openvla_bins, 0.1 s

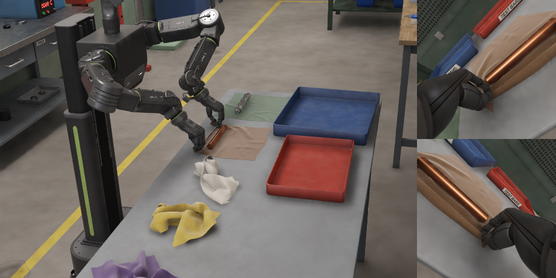R -39 31 2107, 9 91 41, 95 5 -32, 0, tips 14 43 100, 18 48 107, 2 42 103, -11 39 102, -23 40 92. L 30 -57 2285, 9 91 41, -95 -5 31, 0, tips 15 -44 100, 19 -51 106, 3 -36 101, -10 -40 102, -23 -42 92. Base. Camera 1757, -5 -90 -43

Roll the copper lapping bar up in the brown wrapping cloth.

128 128 128 128 128 128 0 128 128 128 128 128 128 128 128 128 128 127 128 128 128 128 128 128 128 128 128 128 0 128 128 128 128 128 128 128 128 128 128 128 128 128 128 128 128 128 128
